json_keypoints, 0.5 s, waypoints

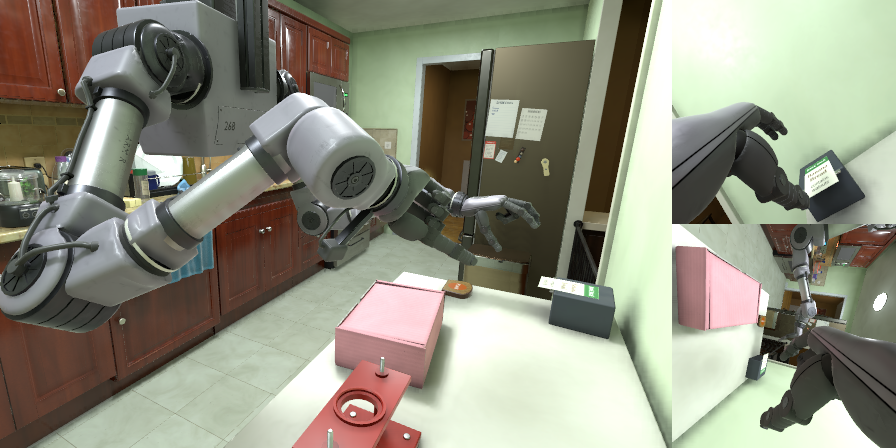R 508 -221 265, 80 29 -53, -34 94 0, 52, tips 15 1 125, 25 91 126, 5 43 74, -11 40 66, -27 38 59. L 657 222 179, 68 -20 -70, -67 20 -71, 85, tips 15 4 124, 25 -95 125, 5 -97 125, -11 -40 66, -27 -38 60. Base. Camera 500 -705 404, -29 93 -24, 95 30 2
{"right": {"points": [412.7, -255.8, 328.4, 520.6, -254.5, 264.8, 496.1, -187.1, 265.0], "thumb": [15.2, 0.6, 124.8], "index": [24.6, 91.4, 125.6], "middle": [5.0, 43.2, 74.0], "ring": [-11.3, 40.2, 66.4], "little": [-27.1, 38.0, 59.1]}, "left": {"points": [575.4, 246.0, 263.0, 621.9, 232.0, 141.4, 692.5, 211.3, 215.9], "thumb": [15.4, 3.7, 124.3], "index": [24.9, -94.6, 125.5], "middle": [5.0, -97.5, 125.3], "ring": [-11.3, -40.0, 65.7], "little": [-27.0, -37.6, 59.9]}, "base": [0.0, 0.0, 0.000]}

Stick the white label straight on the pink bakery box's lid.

{"right": {"points": [412.7, -255.8, 328.5, 520.5, -254.4, 264.7, 495.8, -186.9, 265.0], "thumb": [14.8, 0.1, 124.4], "index": [25.0, 92.3, 126.0], "middle": [5.0, 43.6, 74.8], "ring": [-11.2, 40.2, 66.3], "little": [-26.9, 38.1, 59.1]}, "left": {"points": [596.8, 242.8, 176.0, 653.8, 225.9, 65.5, 703.4, 211.3, 117.8], "thumb": [15.4, -11.8, 124.3], "index": [23.6, -80.7, 125.5], "middle": [5.0, -79.8, 125.3], "ring": [-11.3, -40.0, 66.2], "little": [-27.1, -37.6, 60.2]}}
